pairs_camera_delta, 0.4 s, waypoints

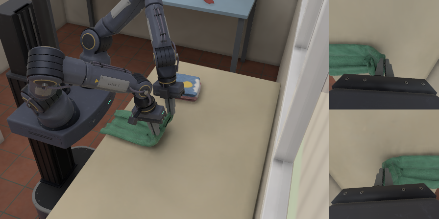R -33 81 1286, 22 71 67, -90 -12 43, 4. L 25 6 1354, 11 87 48, 89 12 -43, 4. Base. Camera 996, 2 -76 -65

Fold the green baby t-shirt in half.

R: position x=-31 y=-22 z=-1 rotation rx=-2.0 ry=+3.9 rz=-4.4 grip=-2 | L: position x=-35 y=-26 z=-1 rotation rx=-2.9 ry=+3.5 rz=-4.1 grip=-3 | base forward=+0 left=+0 turn_left=+0.0
